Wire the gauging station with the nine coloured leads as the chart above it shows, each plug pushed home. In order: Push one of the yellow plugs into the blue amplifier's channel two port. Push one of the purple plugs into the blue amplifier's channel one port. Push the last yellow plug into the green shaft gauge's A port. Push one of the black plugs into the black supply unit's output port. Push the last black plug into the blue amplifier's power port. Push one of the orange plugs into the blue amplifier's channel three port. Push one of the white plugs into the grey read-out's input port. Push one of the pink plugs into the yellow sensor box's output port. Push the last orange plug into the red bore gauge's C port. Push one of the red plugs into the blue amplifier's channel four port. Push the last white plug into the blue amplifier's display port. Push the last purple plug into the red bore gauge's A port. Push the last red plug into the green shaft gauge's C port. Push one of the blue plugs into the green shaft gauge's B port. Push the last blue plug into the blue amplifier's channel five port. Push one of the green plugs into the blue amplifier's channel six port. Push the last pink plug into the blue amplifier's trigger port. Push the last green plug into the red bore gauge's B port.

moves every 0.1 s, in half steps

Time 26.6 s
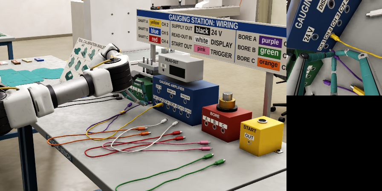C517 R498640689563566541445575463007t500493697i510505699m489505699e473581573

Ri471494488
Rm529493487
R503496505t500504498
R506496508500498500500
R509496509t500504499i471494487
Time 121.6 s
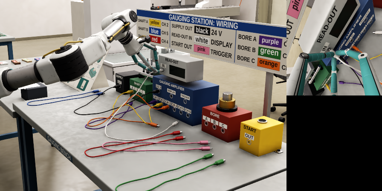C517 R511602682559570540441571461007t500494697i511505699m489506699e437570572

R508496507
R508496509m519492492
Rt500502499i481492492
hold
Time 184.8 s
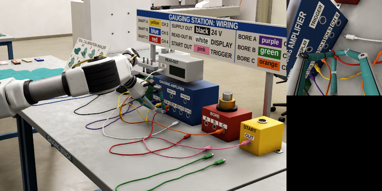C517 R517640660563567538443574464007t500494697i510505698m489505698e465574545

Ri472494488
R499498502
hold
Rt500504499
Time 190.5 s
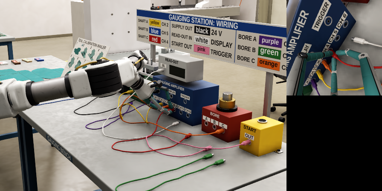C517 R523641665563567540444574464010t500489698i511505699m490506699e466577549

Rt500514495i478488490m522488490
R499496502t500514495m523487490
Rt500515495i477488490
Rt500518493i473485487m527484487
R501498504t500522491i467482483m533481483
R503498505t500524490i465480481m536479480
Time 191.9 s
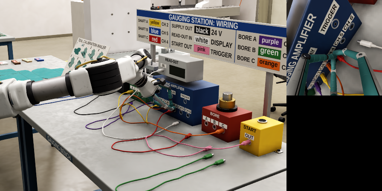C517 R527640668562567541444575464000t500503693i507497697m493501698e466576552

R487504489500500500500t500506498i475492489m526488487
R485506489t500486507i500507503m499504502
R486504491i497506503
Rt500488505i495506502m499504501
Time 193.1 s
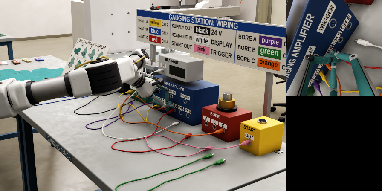C517 R525640666562567541444575464024t500520685i485481686m509492691e466576550

Rt500496505i493506500m513495494
Ri494506502m511495495
Rt500495505i494502500m513494494
R500502500t500490506i499505502m509497496
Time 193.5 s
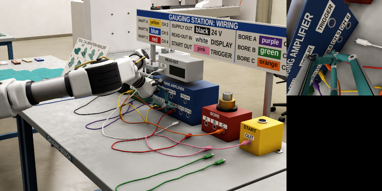C517 R525640666562567541444574464023t500520687i486482689m509494694e466576550

R498502499t500477510i514513507m493505502
R497506497t500464512i528522510m479514505
R493508496t500462512i530523510m477515505
R495508496t500458512
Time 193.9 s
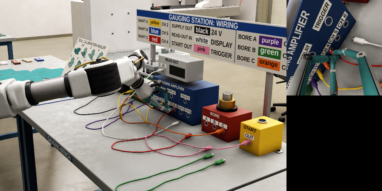C517 R523642665562567540443574463009t500508690i513502698m489505698e466576549

R499506497t500456512i508513503m487512504
R506502502t500457512m496503501
Rt500458512m499501500
hold
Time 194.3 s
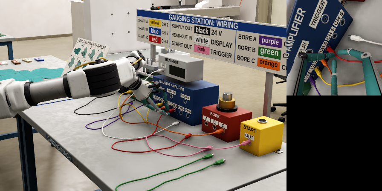C517 R521642664562567541444574463018t500492695i516509700m483510700e466577548

hold
hold
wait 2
R520484498497498501500t500463507i505502500m496502500
R522466484494494504500t500459506i508504500m493504500
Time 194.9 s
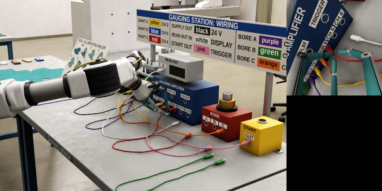C517 R520642664561568541443573462022t500490696i518511700m481511699e466577548

R528446467493490508500
R529436451491488509500t500471504
R518458432489484513500t500499500
R518484422489482513500t500504500
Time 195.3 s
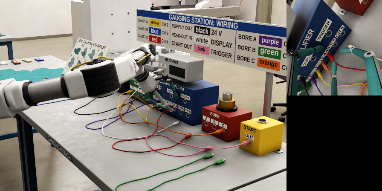C517 R524635657555573541443569456052t500458701i524513700m476514700e464575541

R516516421489482515500t500510499
R513528429489482515500t500510499e494524449
R508524450489484513500t500508499e497518472
R504516468490488511500e499514485
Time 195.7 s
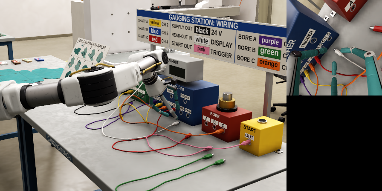C517 R527639645545579541442561446044t500470700i524513700m476514700e463578532

R501508484494492506500
hold
hold
hold
hold
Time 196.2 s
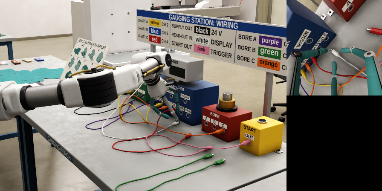C517 R527640643541582540442558442042t500472700i524513700m476514700e463579531

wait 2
R498500506t500506500i495498500m504497500
R499502508499500502500
R501506511t500506500i496497500m504498500
R502508513499498502500t500506500i496497500m505498500
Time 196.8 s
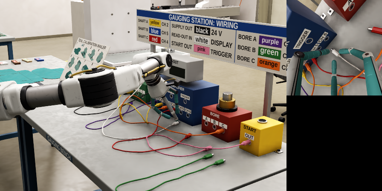C517 R527641644540582540442557442031t500479700i519511700m480511700e464579532

R502512513i496497500m505498500
R502516513t500507497i491495497m509495497
R501524511t500500499i499499500m501499500
R499532508
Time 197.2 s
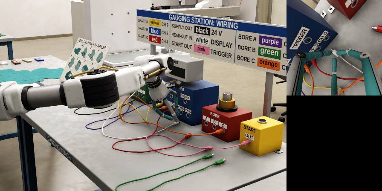C517 R528644646540582540442557441019t500484698i513507699m486508699e464581534

R499534504t500497502
R499532502
R497524501
R498518499
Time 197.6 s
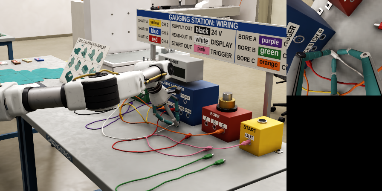C517 R528649646540582540442557442022t500482700i515508699m485508699e465583535

Ri500501500
hold
Ri500503501m500503501
R497508501i500504502m500504502
Ri501505502m500505502
hold
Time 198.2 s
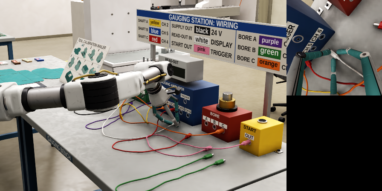C517 R528649646540582541442557442020t500482700i515506699m485506699e465584534

Rt500506500i496501501m504501501
R499510502i495500501m505500501
Rt500506499
Rt500503499i498501500m502501500
R497512501t500508497i492498497m508498497
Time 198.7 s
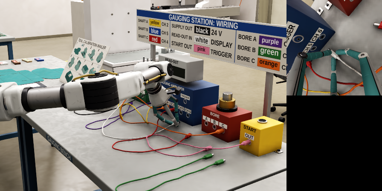C517 R528649646540582541442557442014t500485700i512505700m488505700e465584535

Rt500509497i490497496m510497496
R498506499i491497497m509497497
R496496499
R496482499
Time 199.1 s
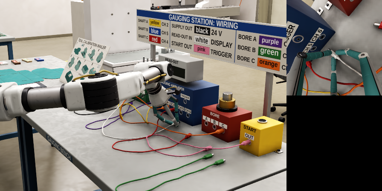C517 R528649646540582541442557442013t500486699i512504699m489504699e465584534

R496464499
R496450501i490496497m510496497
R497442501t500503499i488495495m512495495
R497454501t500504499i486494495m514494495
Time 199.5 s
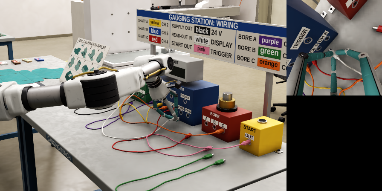C517 R528642646540582540442557442009t500491698i511504699m489503699e465581534

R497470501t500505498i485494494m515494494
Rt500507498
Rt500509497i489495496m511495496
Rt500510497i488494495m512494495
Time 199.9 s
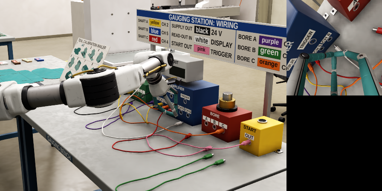C517 R528640646540582540442557442000t500494697i505502697m495502697e464580535

Rt500499503i500501503m500501503
Rt500499502
Rt500501502i499500502m502500502
Rt500495500i504503500m496503500
R494496498t500490500i509506500m491505500
R491496495t500484499i513508499m486508499
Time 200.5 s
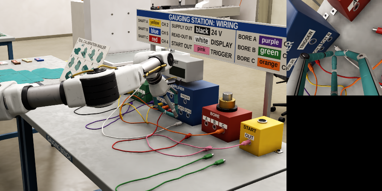C517 R528640646540582540442557442010t500488700i510506700m491506700e464580535

R488496492t500484500i515508500m485508500
R487496489i510506500
R485496489
R485496489
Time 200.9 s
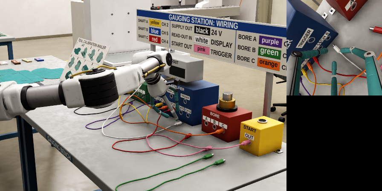C517 R526640644540582540442557442042t500472700i524514700m476513700e464580532

R487498489
R486498491
R490498492
R491498495
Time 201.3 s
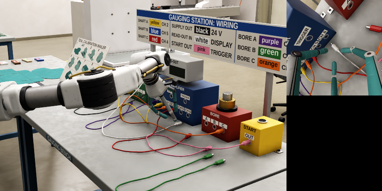C517 R525640643540582540442557442043t500472700i524514700m476513700e463580530

hold
hold
R496498501
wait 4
R504500506500504500500t500504500i496498500m504498500
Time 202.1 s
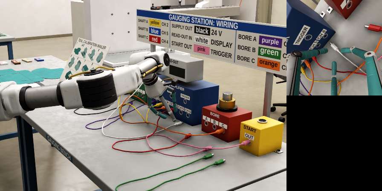C517 R524640642540582540442557442043t500472700i524514700m476513700e463580530

R511502510500508500500t500505500i495497500m505497500
R518506515500512500500t500505500m505497500
R522508516500514500500t500505500i495497500m505497500
R522512516500516500500t500501500i499499500m501499500
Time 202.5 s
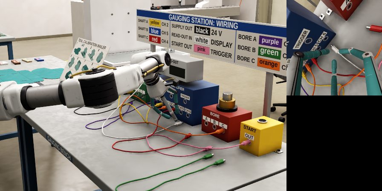C517 R527641644542582538439557445030t500479700i519511700m482510700e464580533

R520518515500514500500t500505499i494496498m507496498
R515526513500512500500t500503500i498499500m502499500
R509530509t500504499i495497499m505497499
R503532505t500508498i490494497m510495497
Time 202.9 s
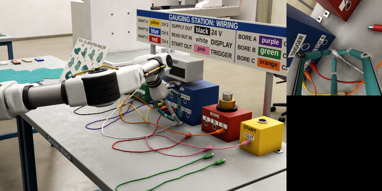C517 R530645646544583535435556449020t500483699i515508699m486508699e465581537

R501532503t500499500i501500500m499501500
R498526499t500497501
R498520499i506506503m493506503
R497510501i502503501m497503501
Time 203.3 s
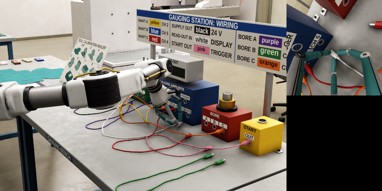C517 R531649646544582535435557450019t500482699i514507698m487507699e465583538

hold
R497506501498502499500m497504501
Ri502504502m496504502
R497506501i503505502m496505502
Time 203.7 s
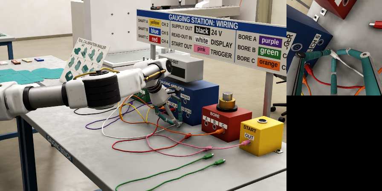C517 R531649646545582535435557450019t500482699i514506698m487506698e466582538

hold
Ri503506502m495506502
Rt500504500i498501501m502501501
R498508499i497500501m502500501
R497510501t500504500m503500501
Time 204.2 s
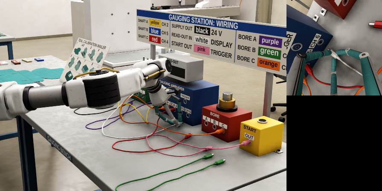C517 R531649646545582535435557450015t500485700i513505699m488505699e465582538

Rt500499500i500502501m503500501
Rt500505499i495499499m505499499
Rt500508497i491498497m507498497
R500504500
R498494499
R498480499i493498498
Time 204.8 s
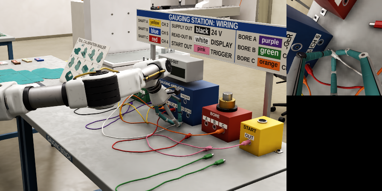C517 R531649646545582535435557450013t500486699i511505699m489505698e465582538

R498464499i493497498
R497448501t500504499i491496497m509496497e496478501
R496442501i489495496m511495496
R496452501t500503500i488495496m513495496
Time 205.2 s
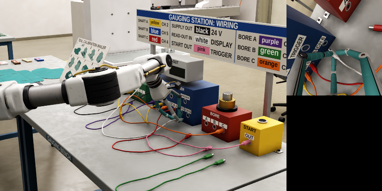C517 R531643646545582534435557450010t500490698i511504699m489504698e465579538

Rt500504499i486495495m514495495
R497486501t500506498i485495494m515495494
Rt500507498i483494494m516495494
Rt500507498i482494493m518494493
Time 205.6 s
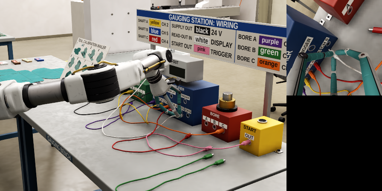C517 R531640646545582534435557450009t500491697i511504698m489504698e465578538

Rt500506498
Ri481494493
Rm518494493
Rm519495493
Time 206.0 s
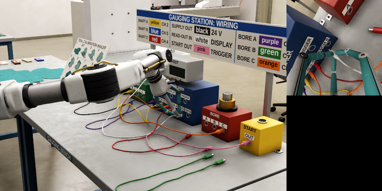C517 R531640646545582534435557450008t500492697i511504698m489504698e465578538

R495498503t500504499
hold
Ri480495493
Rm519495493
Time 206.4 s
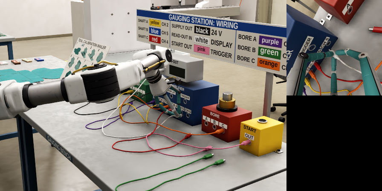C517 R531640646545582534435557450008t500491697i511504699m490505698e465578538

hold
Ri480496492m519496493
R495496503t500506498i477494490m523494491
R483484507503500497500t500509497i474492488m526492489
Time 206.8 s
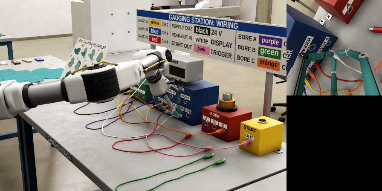C517 R531640646545582534435557450008t500492697i511505699m490505698e465578538

R465472516504502493500i473492488m527492489
R441458527508504488500m527492488
R420450537509508486500m527493488
R404452548511508485500i474493489m526493489
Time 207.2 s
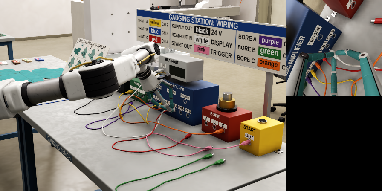C517 R522634650551578537437563454007t500493697i511505698m490505698e464574537

R399460557512508483500
R419468566512508483500t500507498m526493489e497466541
R448474569511508485500t500506498i473493489m527493489
R485478558509508486500i473494489
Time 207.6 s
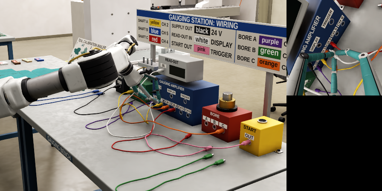C517 R511628659559571539441570461007t500493697i511505698m490505698e463568543

R509484543508506488500
R518488527t500505498m526494489
R516492516
hold
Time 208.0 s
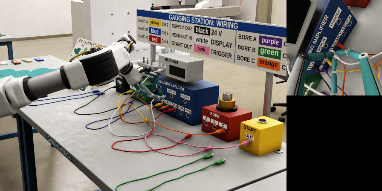C517 R513626665563567540444575465007t500493697i511505698m490505698e463567548

R501496503501500498500t500504499i472494488m527494489
hold
R498498499
hold
R497498501t500504499i472495488
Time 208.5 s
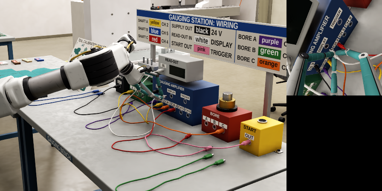C517 R514626665563566540444575465007t500493697i510505698m490505698e463568548

R499498504
R504498506500502500500t500503499m527494488
R508498509
R511498510501504498500
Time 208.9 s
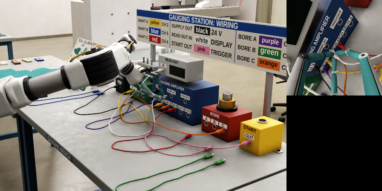C517 R515626666564566540444575465008t500493697i510505698m490505698e463568549

R515500513m528495488
R522504522
R524506523
R518504521
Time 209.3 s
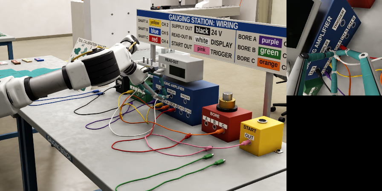C517 R518627668565566539444575466008t500493697i511505698m490506698e464569552

R513500513
R506498508
R506496506
R506496506i471494488
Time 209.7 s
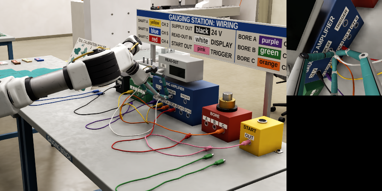C517 R520627670565566539444575466008t500493697i511506698m490507698e464570553

hold
hold
R503498503
hold
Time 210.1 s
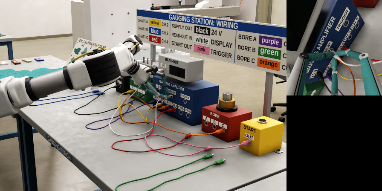C517 R520627670564566539444575466008t500494697i510507698m490507698e464570554

hold
Rt500508497i460486479m539485479
R503496503t500509497i458485477m541484478
R504496506i457485477m542484477
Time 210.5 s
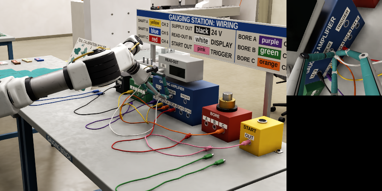C517 R521627670564566539444575466006t500495696i510506698m490507698e464570554

R508496507i461488479m538487480
R512496508
R516496509t500507498i460488480m539487480
R521496513t500506498
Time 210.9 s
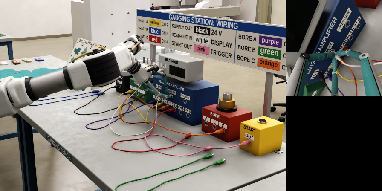C517 R521627671564566539444575466006t500496696i510507698m490508698e464570555

R521498513
R516498509t500504499i460487480m539486480
R503498503t500516491i467479483m532479483
R500500500
